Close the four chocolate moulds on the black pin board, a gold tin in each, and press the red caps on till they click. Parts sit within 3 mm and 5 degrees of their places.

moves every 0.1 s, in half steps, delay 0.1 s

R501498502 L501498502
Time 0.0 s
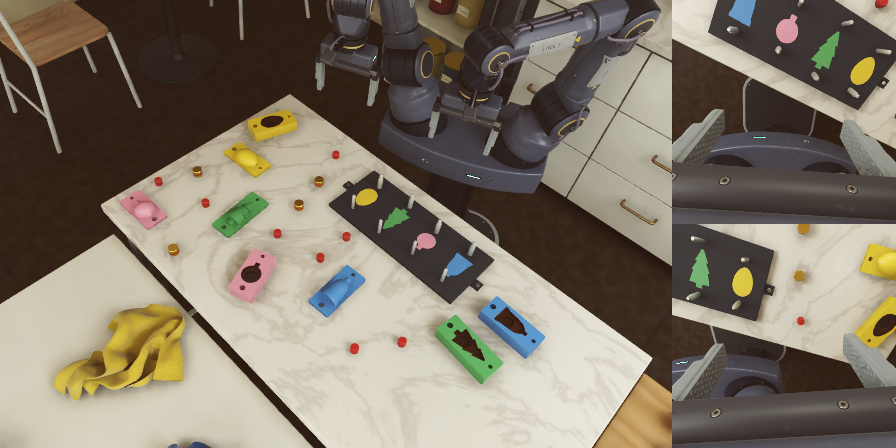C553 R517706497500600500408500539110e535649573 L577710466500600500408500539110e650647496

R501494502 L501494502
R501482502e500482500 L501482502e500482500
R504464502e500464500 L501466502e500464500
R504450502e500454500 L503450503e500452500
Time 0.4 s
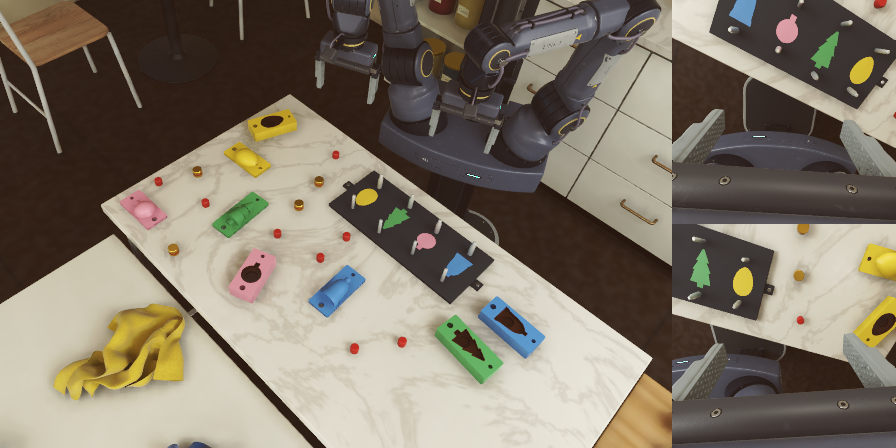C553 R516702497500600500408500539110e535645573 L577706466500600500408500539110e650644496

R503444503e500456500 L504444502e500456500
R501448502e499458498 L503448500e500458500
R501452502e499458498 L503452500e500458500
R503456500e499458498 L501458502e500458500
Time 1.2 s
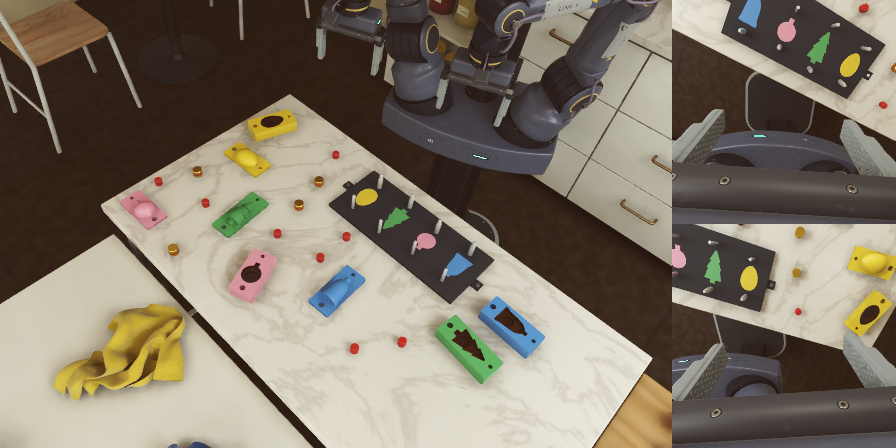C553 R516684497500600500408500539110e535627573 L577688466500600500408500539110e650626496

hold
R503498503
hold
L501496502
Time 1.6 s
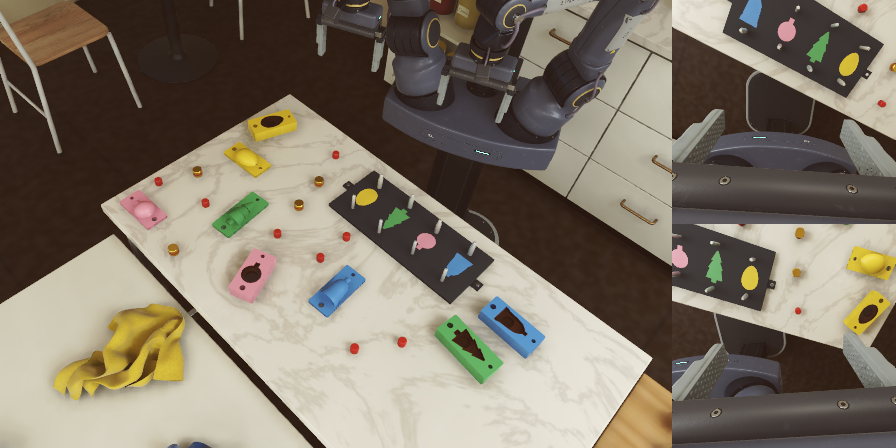C553 R516683497500600500408500539110e535625573 L577687466500600500408500539110e650624496

hold
B502496497
B508487491
B516475482
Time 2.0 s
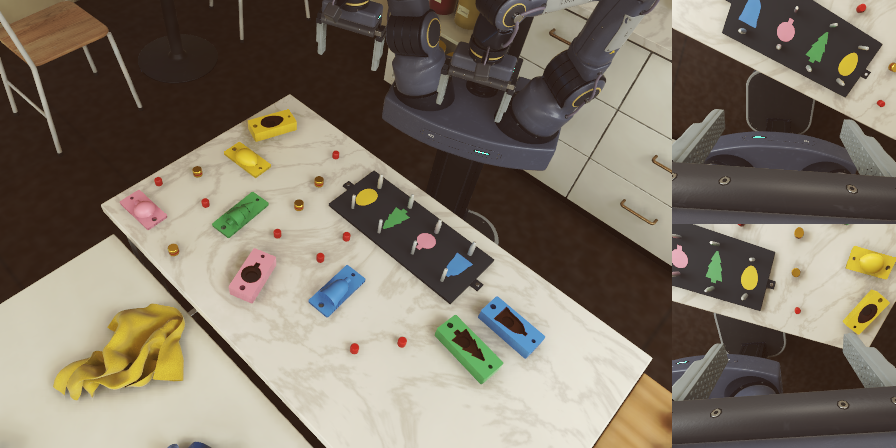C553 R515682498500600500408500540110e533625574 L575687467500600500408500540110e646624496

B523463473
B527454467
B530448463
L500498503 B531446462
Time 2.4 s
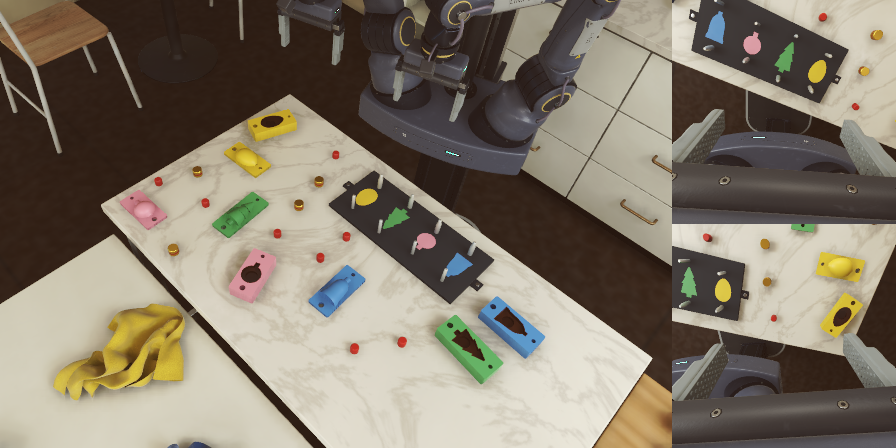C553 R488683504500600500412500548110e514625578 L546687468500600500412500548110e620624490

B530449463
B527455467
B523462472
B515474482
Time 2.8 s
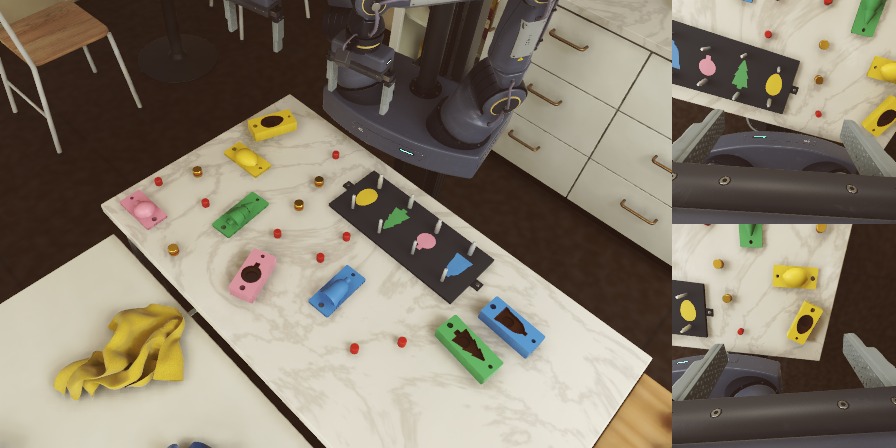C553 R461683514500600500417500556110e496625585 L515687472501600500417500556110e593624487

B508487491
hold
hold
hold
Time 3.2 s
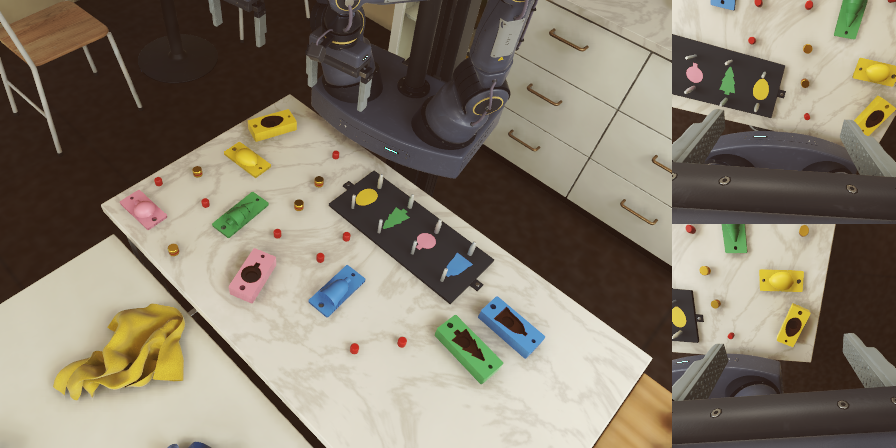C553 R459682516500600500418500557110e492625586 L512687473500600500418500557110e588624487

hold
hold
hold
hold
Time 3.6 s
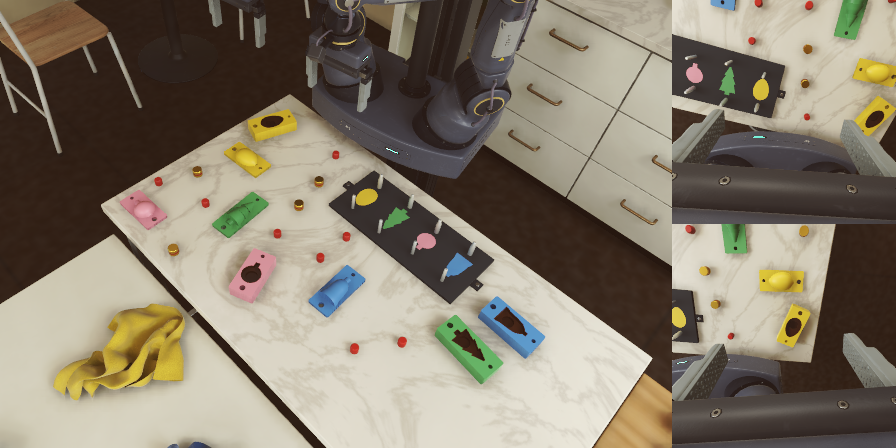C553 R458683516500600500418500557110e492625586 L511687473500600500418500557110e588624487

E505501
E526506
E558514
E589522
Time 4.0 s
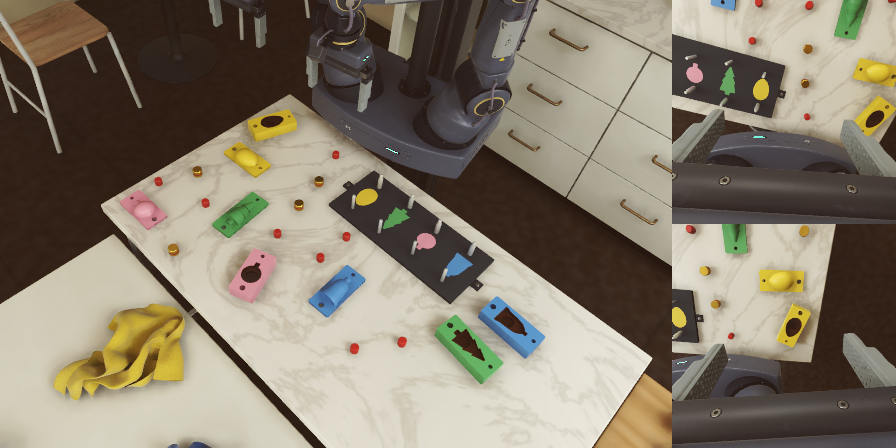C553 R458683516500600500418500557110e492625586 L511687473500600500418500557110e588624487

E606526
E602525
E577519
hold
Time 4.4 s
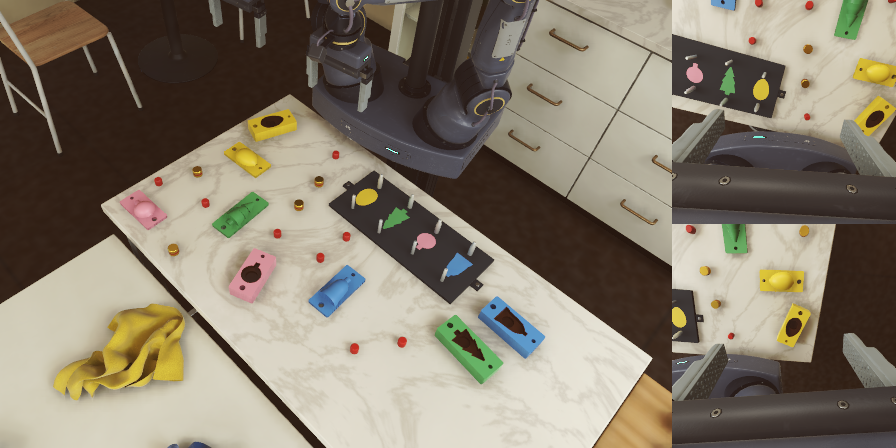C553 R458683516500600500418500557110e492625586 L511687473500600500418500557110e588624487

hold
hold
hold
hold
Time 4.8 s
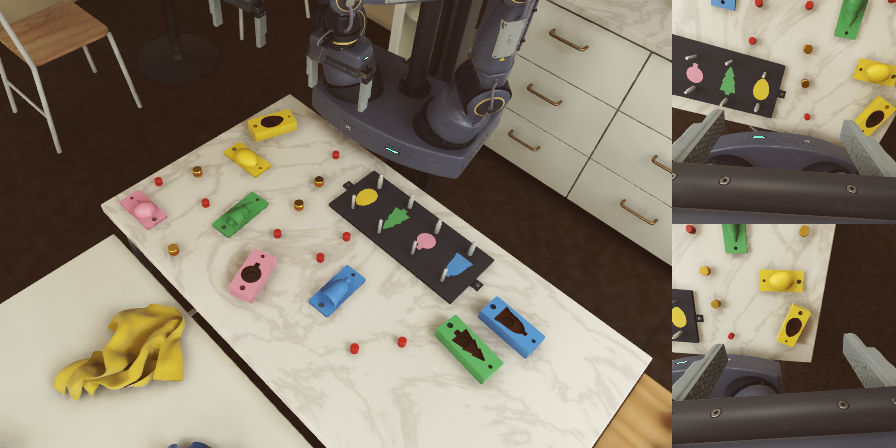C553 R458683516500600500418500557110e492625586 L511687473500600500418500557110e588624487

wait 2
R505530507502504499468 L499500498500504500468
R511562517504508499500 L495500493500512500500
R520578539507520495500 L488500483500528500500
R532574561509532490500 L479500471500546500500
